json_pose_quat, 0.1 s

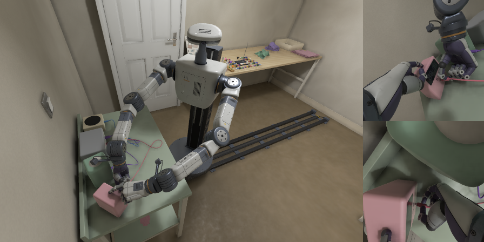R 769 -29 791, 48 71 -51, -15 -51 -85, 0, tips 17 35 106, 21 55 109, 6 45 63, -10 43 56, -22 41 51. L 792 26 848, 28 -36 -89, -57 69 -46, 0, tips 33 -78 94, 29 -115 119, 5 -40 64, -10 -37 59, -22 -37 54. Base. Camera 978 369 1598, -67 -34 -66, -49 87 5
{"right": {"position": [0.769, -0.029, 0.791], "rotation": [0.459, -0.849, 0.189, -0.182], "gripper": 0.000, "thumb": [0.017, 0.035, 0.106], "index": [0.021, 0.055, 0.109], "middle": [0.006, 0.045, 0.063], "ring": [-0.010, 0.043, 0.056], "little": [-0.022, 0.041, 0.051]}, "left": {"position": [0.792, 0.026, 0.848], "rotation": [0.075, -0.328, 0.915, -0.224], "gripper": 0.000, "thumb": [0.033, -0.078, 0.094], "index": [0.029, -0.115, 0.119], "middle": [0.005, -0.040, 0.064], "ring": [-0.010, -0.037, 0.059], "little": [-0.022, -0.037, 0.054]}, "base": [0.000, 0.000, 0.000]}

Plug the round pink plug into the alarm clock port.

{"right": {"position": [0.772, -0.029, 0.790], "thumb": [0.020, 0.050, 0.098], "index": [0.022, 0.040, 0.098], "middle": [0.006, 0.045, 0.064], "ring": [-0.010, 0.043, 0.057], "little": [-0.022, 0.042, 0.052]}, "left": {"position": [0.789, 0.028, 0.829], "rotation": [0.068, -0.323, 0.923, -0.198], "thumb": [0.033, -0.078, 0.095], "index": [0.028, -0.080, 0.126], "ring": [-0.010, -0.038, 0.059]}}
